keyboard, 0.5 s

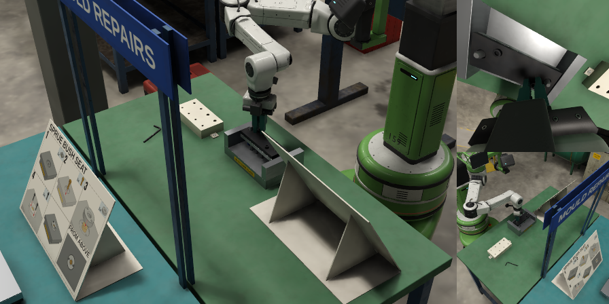R 69 1139 1588, 0 100 0, -94 0 34, 12. Base. Camera 2103, -2 61 79, 100 3 0

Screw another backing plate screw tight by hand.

> e58 x12
